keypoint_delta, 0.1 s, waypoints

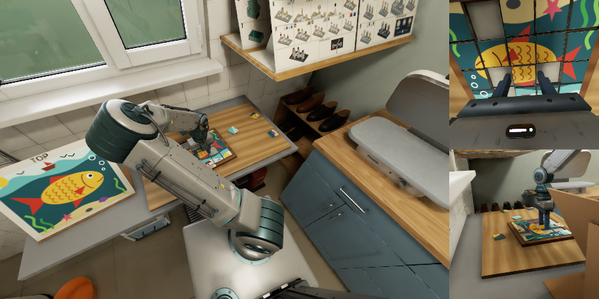R -110 662 484, 0 100 0, 86 0 52, 57. Camera 1538, 0 79 61, 100 0 0

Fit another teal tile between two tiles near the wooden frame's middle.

R500499500504501503496500498
